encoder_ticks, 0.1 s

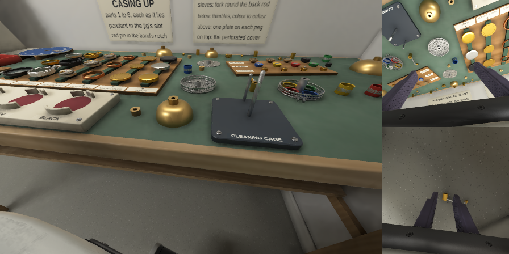R joints 2 52 -86 69 -163 18 9, 86 -402 81, 0 0 -100, 89 -46 0, 34. L joints 163 29 -102 84 125 -103 55, 381 150 1047, 52 0 -85, -1 100 0, 128. Torso joints 14. Base. Camera 150 31 993, 72 28 -64, 36 -93 0
2073,2637,1065,2834,192,2254,2154,34,3904,2384,893,3002,3469,870,2676,128,14,0,0,2048

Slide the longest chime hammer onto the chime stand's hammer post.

2073,2636,1063,2830,191,2251,2155,34,3907,2384,891,3005,3471,872,2678,128,10,0,0,2048
